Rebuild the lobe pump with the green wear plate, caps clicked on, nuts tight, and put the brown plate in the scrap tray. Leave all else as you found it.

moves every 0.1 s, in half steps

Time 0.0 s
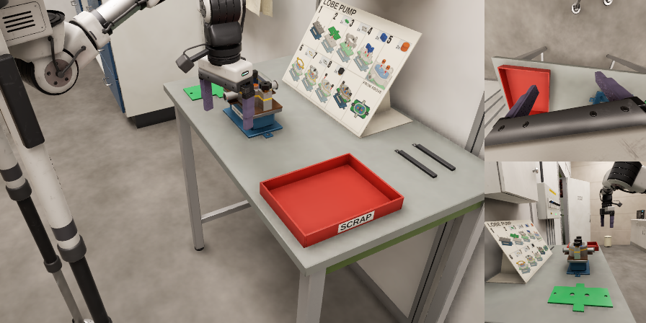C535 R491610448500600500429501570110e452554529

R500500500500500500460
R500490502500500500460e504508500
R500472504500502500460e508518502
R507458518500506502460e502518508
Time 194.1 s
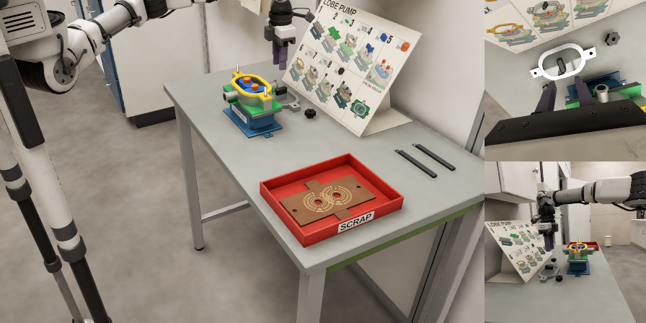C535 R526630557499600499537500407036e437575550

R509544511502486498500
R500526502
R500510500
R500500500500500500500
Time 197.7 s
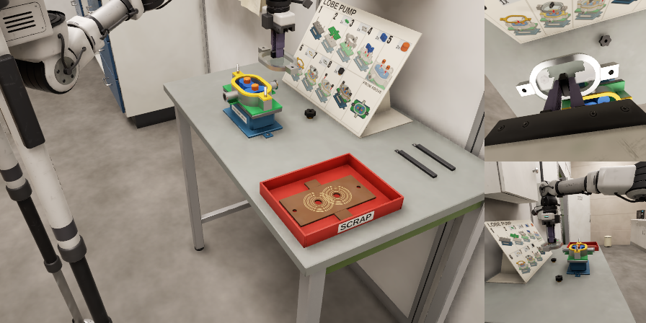C535 R522617552500600500543500410016e432567551

R443438422
R439454416
R439464416e457480511
R444488425e467494512
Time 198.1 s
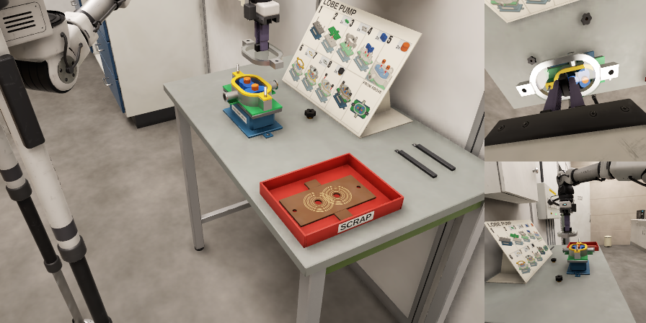C535 R510606534500600500543500410016e423560553

R455512441e475500511
R474530464
R489536483
R496524496
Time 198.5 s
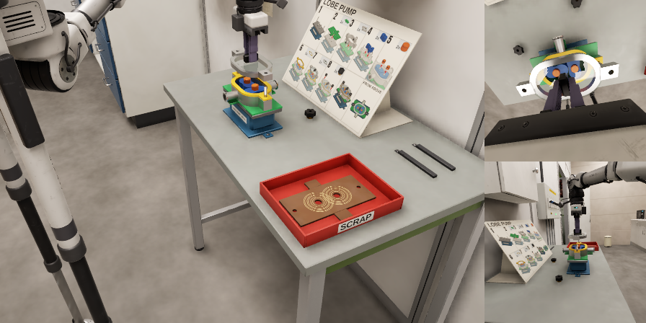C535 R504611526500600500543500410016e419561555

hold
hold
hold
R500502500
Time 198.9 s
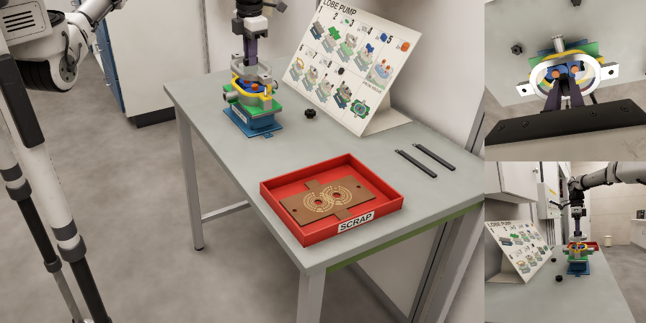C535 R504613526500600500543500410016e419562555

R500510500
R500514500
R498514502
R498510500
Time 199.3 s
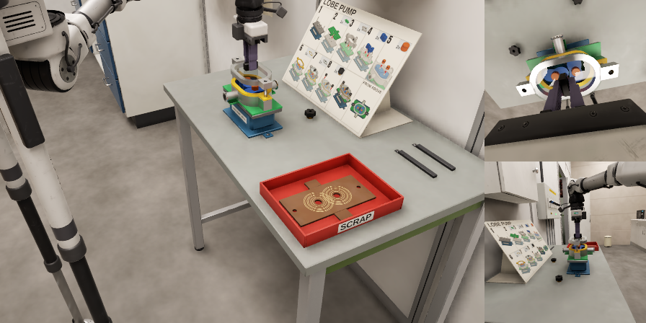C535 R504616526500600500543500410016e419563556

R500508500
hold
hold
hold
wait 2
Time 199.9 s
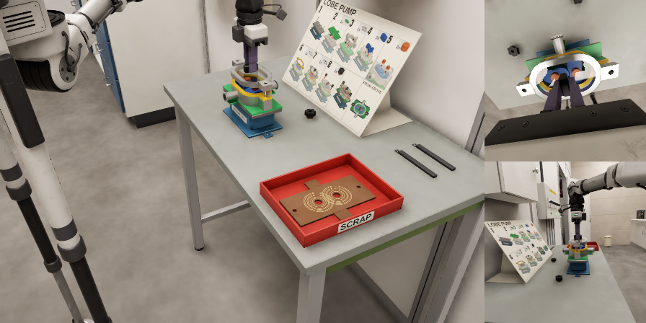C535 R504618526500600500543500410016e419564556

R498510500
R498522500
R500526500
R500518500
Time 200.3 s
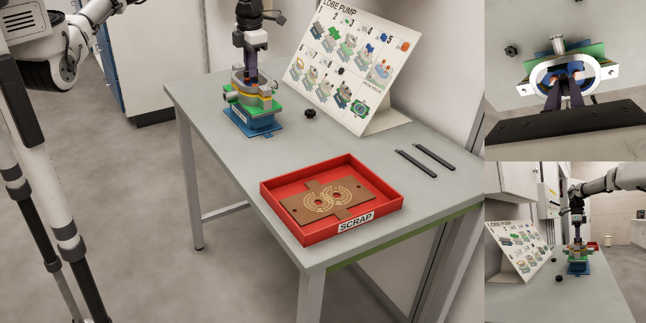C535 R504622526500600500543500410016e419566557

R498508498
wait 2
R500500500
R500504500500500500516
hold
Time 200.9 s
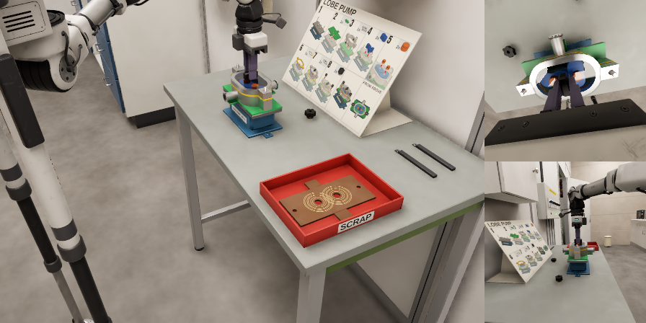C535 R503623526500600500543500410016e419567557

hold
hold
hold
hold
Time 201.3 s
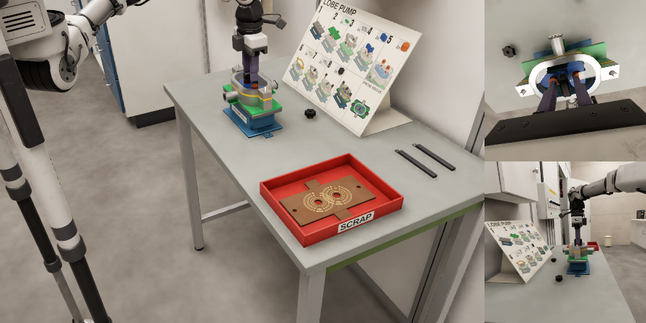C535 R503623526500600500543500410032e419567557

R500482500
R502462500500498500500
R506448500500492500500
R514448499500484500512
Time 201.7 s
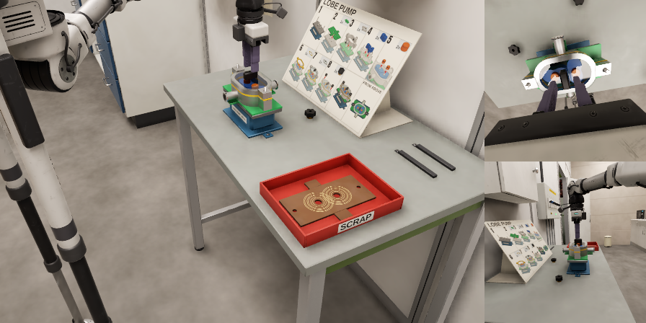C535 R504617526500600500545500411032e419563556

R532472500500464500500
R552502501500442500500
R572528502500418500500
R586540503500400500500
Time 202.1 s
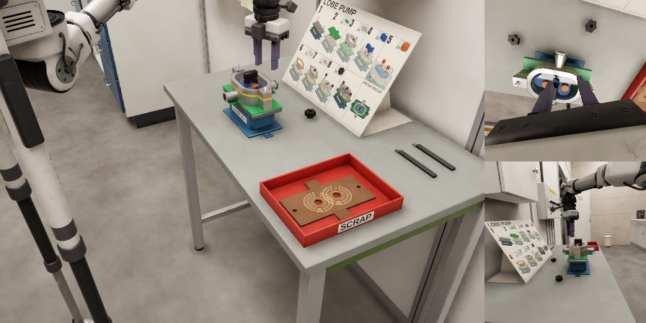C535 R517617526500600500583500444044e428561551

R592544504500392500500
R596544502500390500500
R596544502502390500500
R592546502502394498500
